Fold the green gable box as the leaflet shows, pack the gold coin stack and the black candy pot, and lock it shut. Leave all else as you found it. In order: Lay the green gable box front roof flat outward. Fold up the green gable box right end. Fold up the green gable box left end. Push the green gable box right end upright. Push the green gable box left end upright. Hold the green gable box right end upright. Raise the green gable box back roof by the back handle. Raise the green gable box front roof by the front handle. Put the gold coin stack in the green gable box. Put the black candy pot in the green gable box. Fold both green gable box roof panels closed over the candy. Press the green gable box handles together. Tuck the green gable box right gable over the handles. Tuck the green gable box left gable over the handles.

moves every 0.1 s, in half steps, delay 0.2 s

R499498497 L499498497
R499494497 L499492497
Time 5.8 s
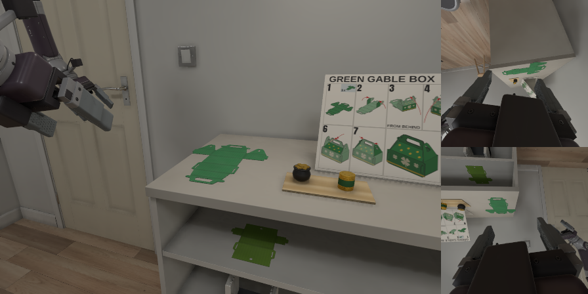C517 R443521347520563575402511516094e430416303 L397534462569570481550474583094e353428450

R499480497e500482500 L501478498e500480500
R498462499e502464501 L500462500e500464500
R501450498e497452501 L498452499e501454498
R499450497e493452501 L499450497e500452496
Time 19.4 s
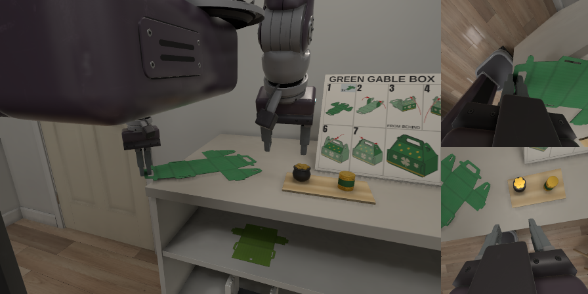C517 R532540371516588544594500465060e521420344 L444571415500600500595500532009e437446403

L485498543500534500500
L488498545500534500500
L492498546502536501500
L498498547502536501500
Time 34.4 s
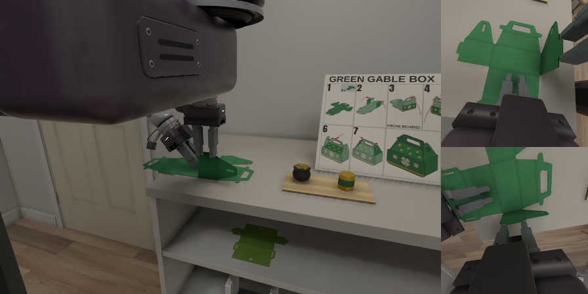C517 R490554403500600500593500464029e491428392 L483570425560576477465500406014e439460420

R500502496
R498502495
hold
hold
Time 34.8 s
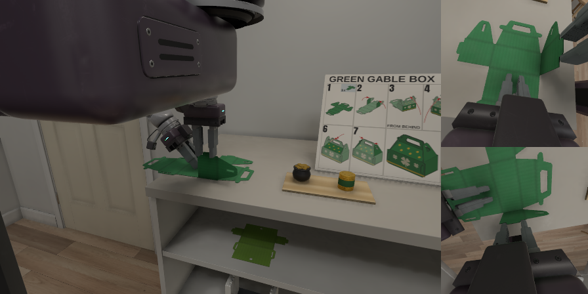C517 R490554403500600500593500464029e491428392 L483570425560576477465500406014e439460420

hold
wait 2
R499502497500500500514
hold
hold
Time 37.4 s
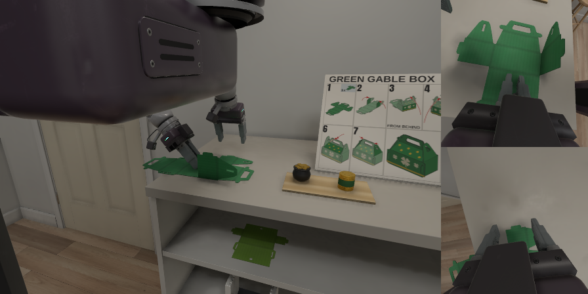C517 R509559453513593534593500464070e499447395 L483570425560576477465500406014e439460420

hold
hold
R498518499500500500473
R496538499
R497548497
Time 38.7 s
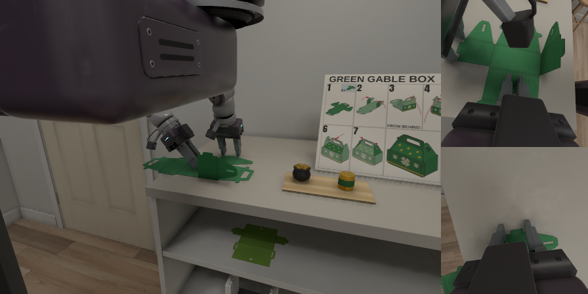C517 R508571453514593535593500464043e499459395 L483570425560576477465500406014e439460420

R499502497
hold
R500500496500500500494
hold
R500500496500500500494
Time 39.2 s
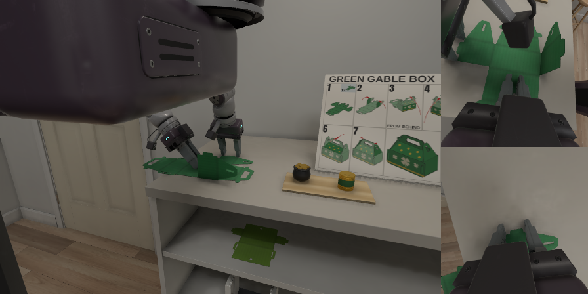C517 R508571453514593535593500464043e499459395 L483570425560576477465500406014e439460420

hold
R499500497500500500494
hold
R499500497500500500494
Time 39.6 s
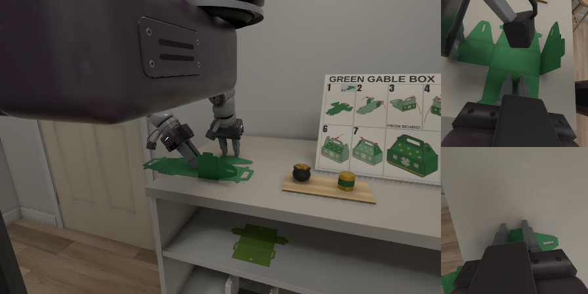C517 R508571453513593535593500464033e499459395 L483570425560576477465500406014e439460420

hold
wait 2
R499478493
R496454490
R492446482
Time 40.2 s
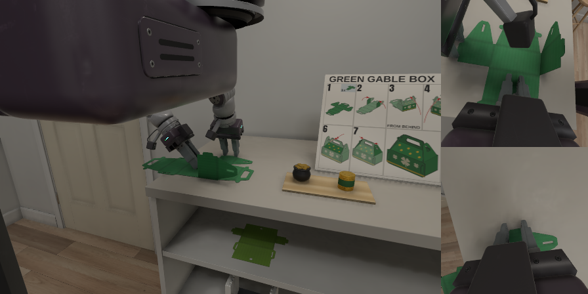C517 R508570453513593535593500464029e499459395 L483570425560576477465500406014e439460420

R491450475500500500494
R490458470
R493476480498502499494
R497492492
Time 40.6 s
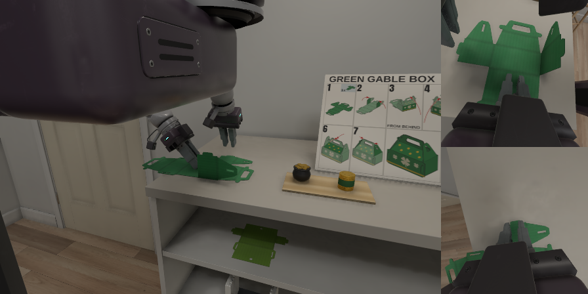C517 R506560449513593535593500465017e498449392 L483570425560576477465500406014e439460420

R499500497500500500497
R501498498
R501498498500500500497
R501498498
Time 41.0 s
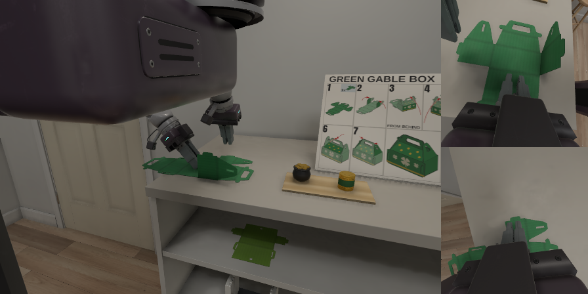C517 R506558447514593535593500464006e497446390 L483570425560576477465500406014e439460420

hold
L501498498
hold
hold
R499498497
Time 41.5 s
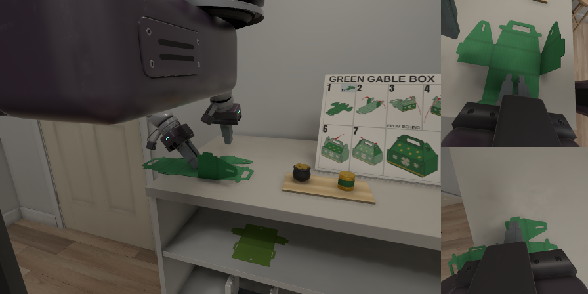C517 R506558447514593535593500464000e497446390 L483570425560576477465500406014e439460420

hold
R499496497500500500540
R500468496500500500540
R499434493500500500540
R489438470
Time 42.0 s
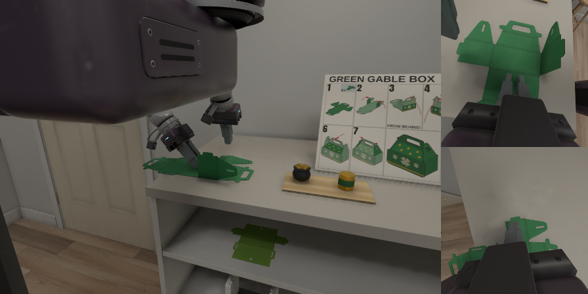C517 R506558447514593535593500464010e497446390 L484570425560577477465500406014e439459420

R476468441
R477494435500500500500
R480504447
R489506468
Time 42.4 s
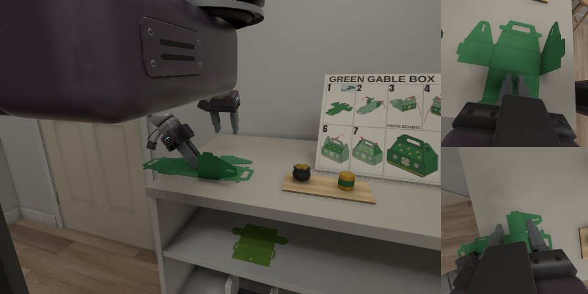C517 R504548441514593535593500464050e495436384 L484570425560577477465500406014e439459420

R494504487 L500500500
hold
hold
hold
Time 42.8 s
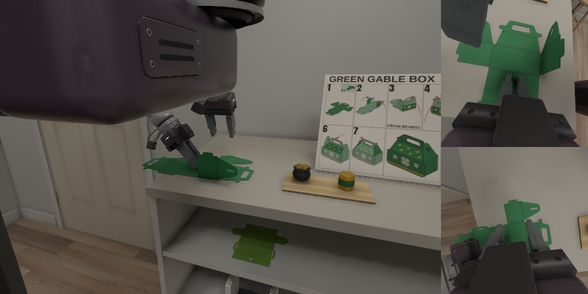C517 R501549434514593535593500464050e494436377 L484570425560577477465500406014e439460420

R515506538500500500510
R530518577
R533536589500498500500
R527548578
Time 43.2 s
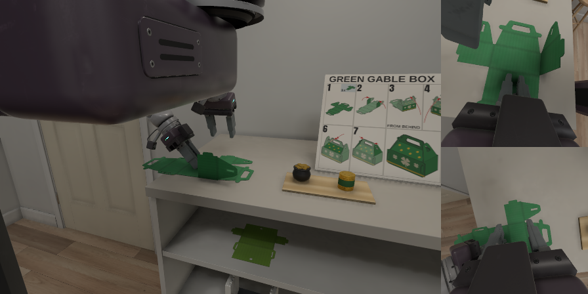C517 R502549437514593535593500464060e494437381 L483570425560577477465500406014e439460420

R517550543
R507546514
R502526501
hold
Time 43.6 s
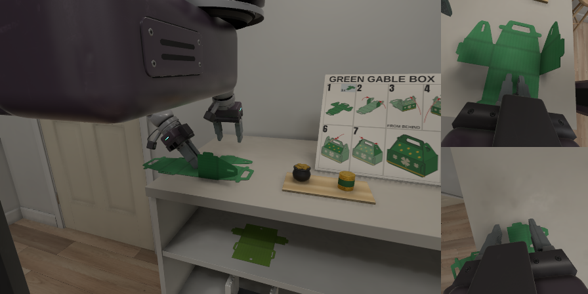C517 R507559453513593534594500465060e498447394 L484570426560577477465500406014e439459420

hold
R499500497
hold
hold
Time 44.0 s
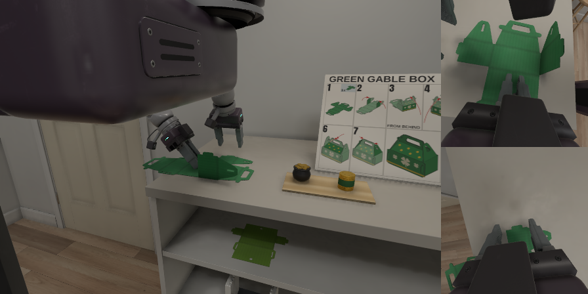C517 R508562453513593535594500465060e498451394 L483570425560577477465500406014e439459420

R500524500500500500483
R502546501
R503540499
R503520499
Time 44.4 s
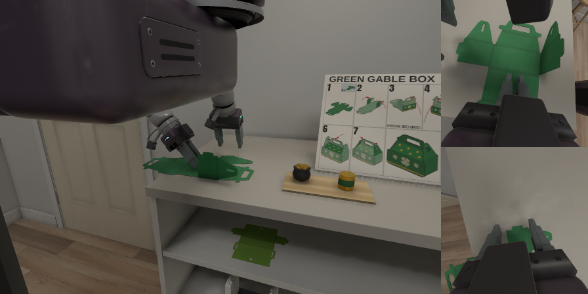C517 R508564453513593535594500465048e498453395 L483570425560577477465500406014e439459420

R501510498
R499506497
R499504497
hold
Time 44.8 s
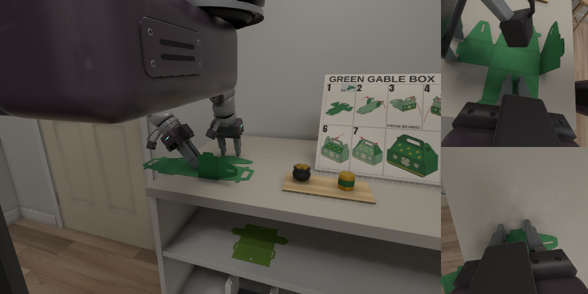C517 R508571453513593535594500465043e499459395 L483570425560577477465500406014e439459420

hold
hold
R500500496
R498500495500500500494
hold
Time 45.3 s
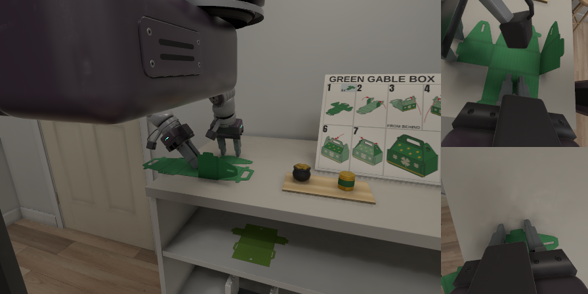C517 R508571453513593535594500465043e499460395 L483570425560577477465500406014e439460420

R500500496500500500494
hold
R500500496500500500494
hold
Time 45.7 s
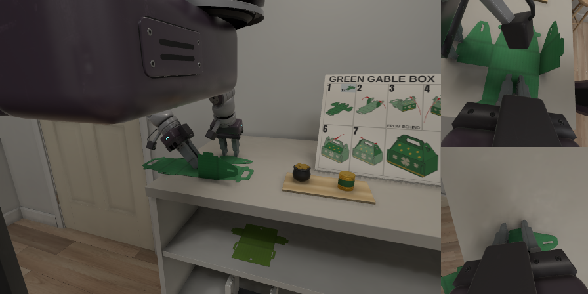C517 R508571453513593535594500465031e498460395 L483570425560577477465500406014e439459420

hold
hold
R500490496500500500494
R498480495
R497470492
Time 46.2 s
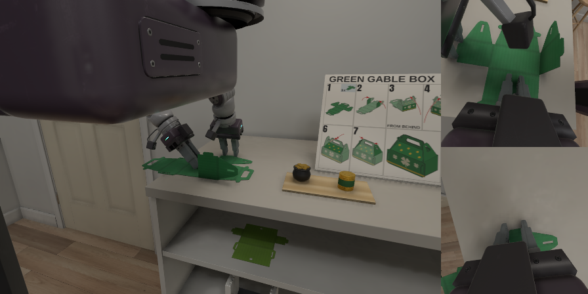C517 R508571453513593535594500465029e498460394 L483570425560577477465500406014e439459420

R496466490
R494460483
R492454477500500500494
R494470483
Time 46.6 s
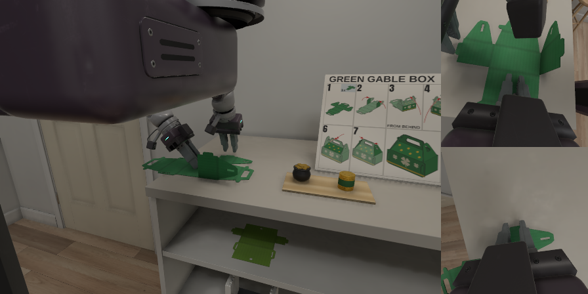C517 R507566452513593535594500465023e498454393 L483570425560577477465500406014e439459420

R497488492500500500494
hold
R501498498500500500497
R499498497
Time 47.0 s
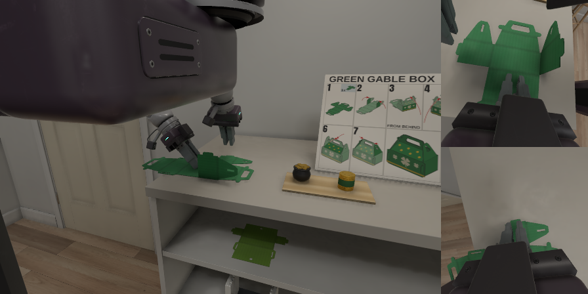C517 R506560449513593536594500465011e497448391 L483570425560577477465500406014e439460420

R499498497500500500540
R501502503492500503540
R504506506485500505540
R506508507481500505514
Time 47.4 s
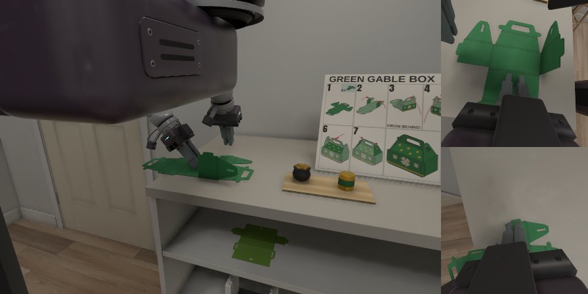C517 R506560449513593536594500465017e497448391 L483570425560577477465500406014e439459420

R506508507477500508500
R504508512473500513500
R500508515472500515500
R499506513476500512500
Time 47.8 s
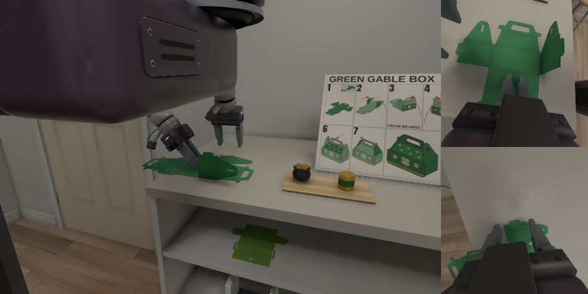C517 R508562451510597522594499465060e500448399 L483570425560577477465500406014e439459420

R501502507484500509500
R501500503492500503500
hold
hold
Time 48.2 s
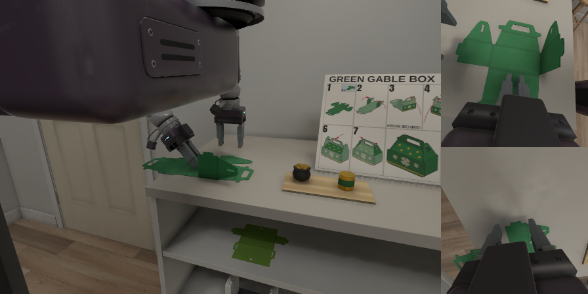C517 R508564454501600504593500464060e503459400 L483570425560577477465500406014e439459420

hold
R501504498513500494484
R501510496525498491500
R500512494530498489500
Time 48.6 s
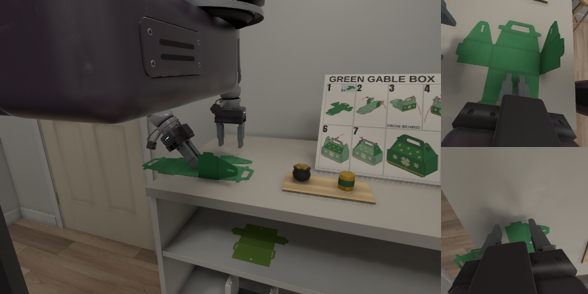C517 R508564454501600503594500465060e503460400 L483570425560577477465500406014e439459420

R501512496529500486500
R502510501527500487500
R499510504525500491500
R497510501519500495500
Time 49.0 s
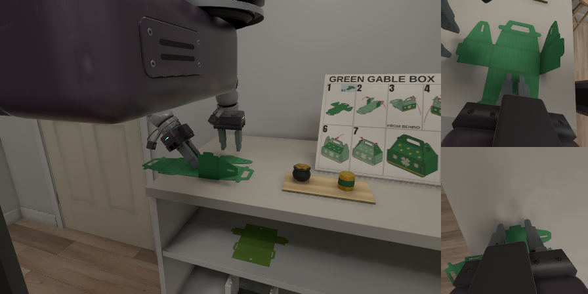C517 R508567453509597522594499465044e500454400 L483570425560577477465500406014e439459420

R499510497
R500508496
R499510497
R501508498
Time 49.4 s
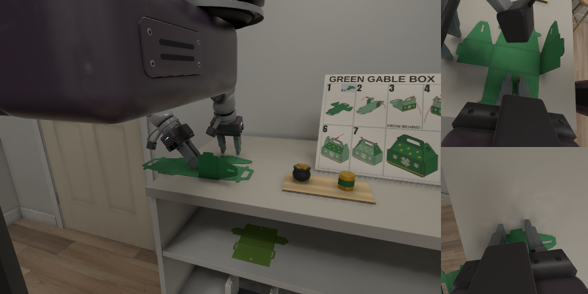C517 R508569454513593535594500465044e499457397 L483570425560577477465500406014e439459420

R501502498
hold
hold
hold
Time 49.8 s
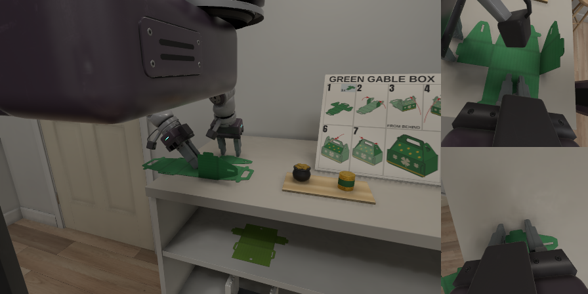C517 R508571454513593535594500465043e499458397 L483570425560577477465500406014e439459420

R499500497
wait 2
R500500496
R500500496500498500494
hold
R500498494500500500494
hold
R501498496500500500494
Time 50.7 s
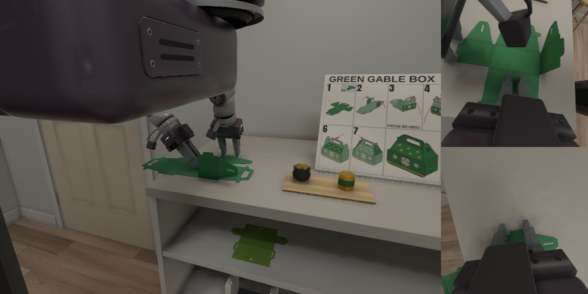C517 R508571454513593535594500466037e499458397 L483570425560577477465500406014e439459420

hold
R499498497500500500494
hold
hold
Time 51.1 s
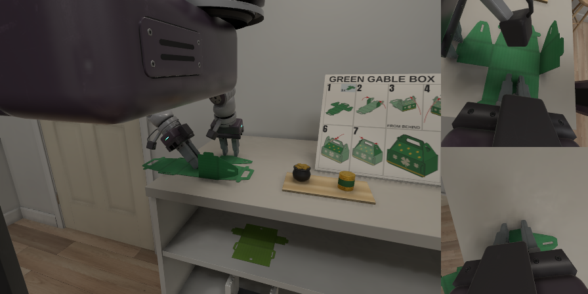C517 R508571454513593535594500466029e499458397 L483570425560577477465500406014e439459420

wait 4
R498498495
hold
hold
R498490495
R498480495
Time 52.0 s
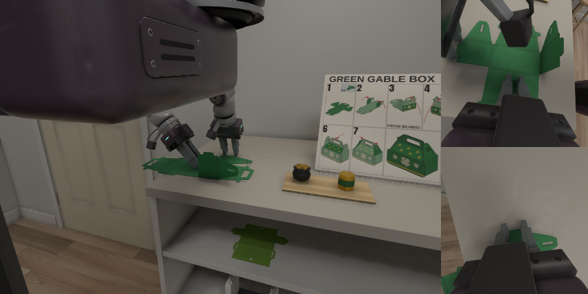C517 R508571454513593535594500466029e499458397 L483570425560577477465500406014e439459420

R497472492
R496466488
R495458481
R493456475500500500494
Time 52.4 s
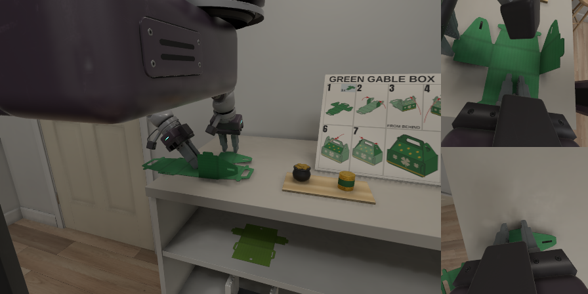C517 R507567453513593535594500466023e499455396 L483570425560577477465500406014e439459420

R494474483
R497492490500500500494
hold
R501498498500500500497
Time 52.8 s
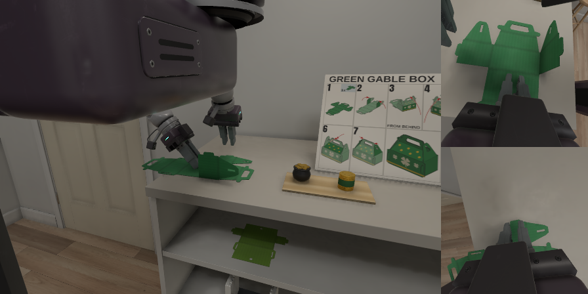C517 R506560450512593535594500466011e498447393 L483570425560577477465500406014e439460420

hold
R499498497500500500497
hold
R501498498500500500540
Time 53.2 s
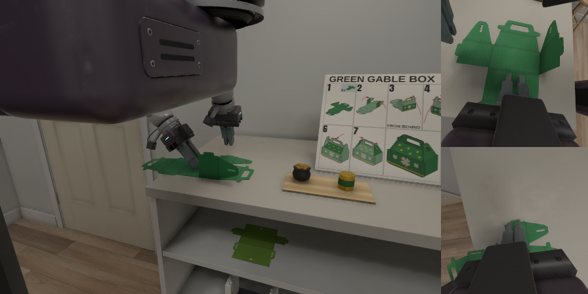C517 R506560450512593535594500466000e498447393 L483570425560577477465500406014e439459420

R502500505496500500540
R502502505490500504540
R504506501485500505520
R508504501486502503500
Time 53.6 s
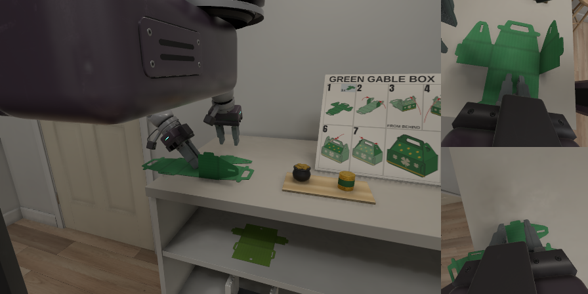C517 R507560451512594533594500466054e498447395 L483570425560577477465500406014e439459420

R503502503487500506500
R501504509479500509500
R500506511471500512500
R499506513473498513500
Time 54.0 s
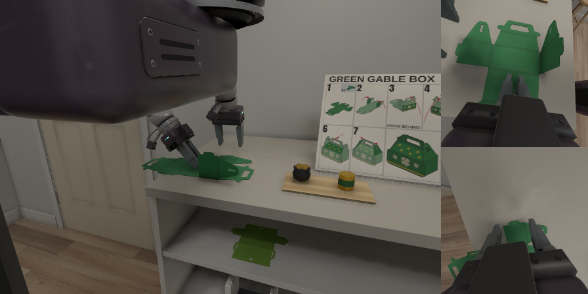C517 R508562451509597522594499465060e500448399 L483570425560577477465500406014e439459420

R501504509481498510500
R501500503490500504500
hold
R500498500500500500500
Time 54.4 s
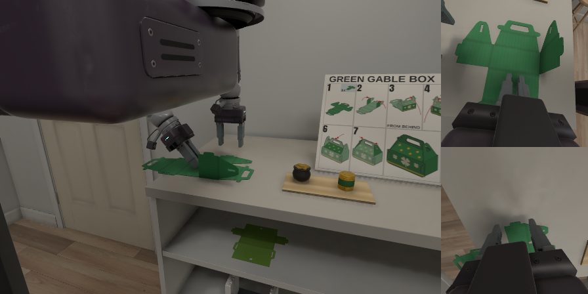C517 R508563454502600504594500466060e502458400 L483570425560577477465500406014e439459420

hold
R501498498
hold
R499500497500500500483
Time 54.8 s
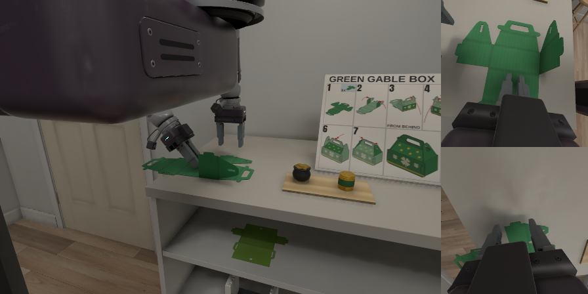C517 R508563454502600503594500466060e503460400 L483570425560577477465500406014e439459420

R498522499
R497546501500498500500
R497540501
R498522499502498501500
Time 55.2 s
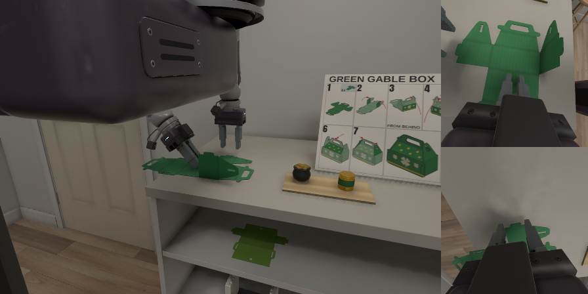C517 R508567454501600503594500466043e502462400 L483570425560577477465500406014e439459420

R501510498
R501508498
hold
hold
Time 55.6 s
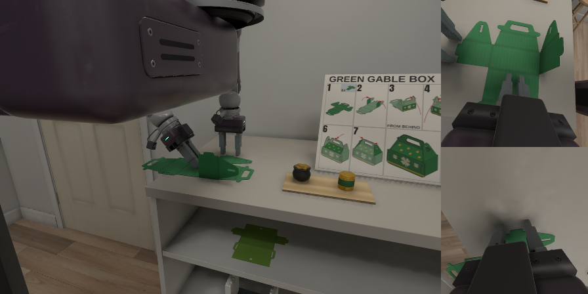C517 R508572455501600503594500467043e502469400 L483570425560577477465500406014e439459420

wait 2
R500500496
R500500496500500500494
hold
R497498497500500500494
hold
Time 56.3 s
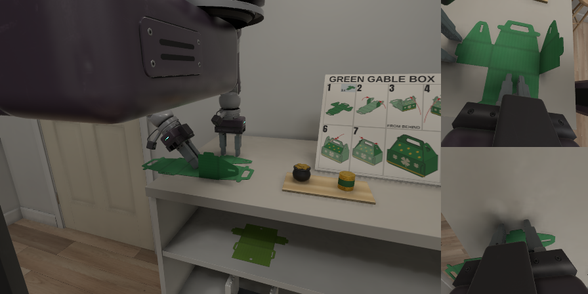C517 R508572454501600503594500467037e502469400 L483570425560577477465500406014e439459420

R499498497500500500494
hold
R499498497500500500494
hold
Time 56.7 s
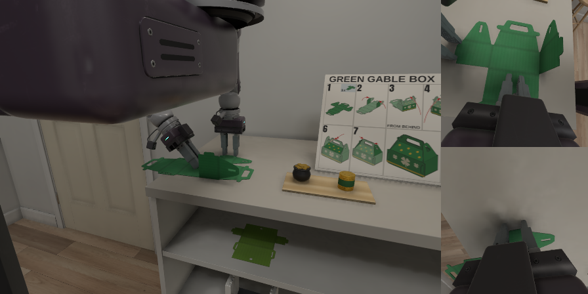C517 R508572454502600503595500467029e502469400 L483570425560577477465500406014e439459420

hold
R500490496
R500480496
R499470493
R497464490
R494458483
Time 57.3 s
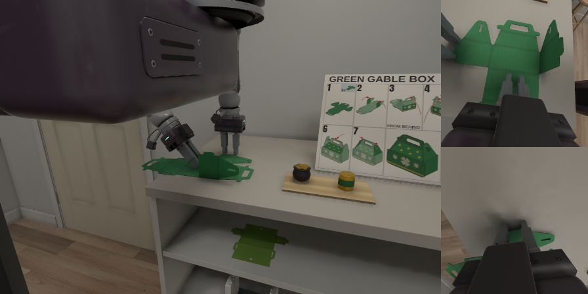C517 R508570454502600504595500467029e502467400 L483570425560577477465500406014e439459420

R491452475
R488454465
R486460460
R484468455
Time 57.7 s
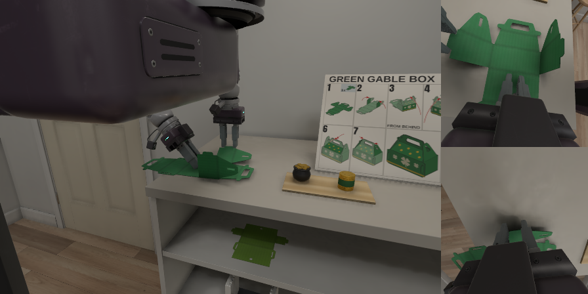C517 R507562451502600504595500467029e502455400 L483570425560577477465500406014e439459420

R484474455
R483484450
R482490448
R481502445
